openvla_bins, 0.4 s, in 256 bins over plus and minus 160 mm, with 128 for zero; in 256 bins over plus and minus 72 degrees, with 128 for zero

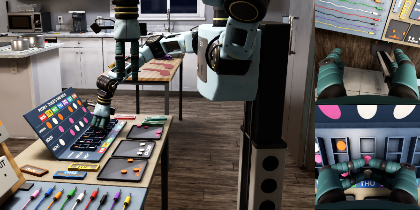R -256 117 1649, -19 94 29, 14 -27 95, 5, tips 19 -11 107, 19 10 107, -19 13 108, -19 -13 108. L -76 -87 974, 1 96 26, -4 -26 96, 112, tips 19 66 131, 19 -66 131, -19 -66 131, -19 66 131. Base. Camera 572, -1 -96 -26

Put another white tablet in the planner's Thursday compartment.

128 129 128 128 128 128 20 128 126 129 128 130 129 128 129 129 128 127 129 128 128 128 128 128 128 255 128 128 128 128 128 128 128 128 128 128 128 128 128 128 128
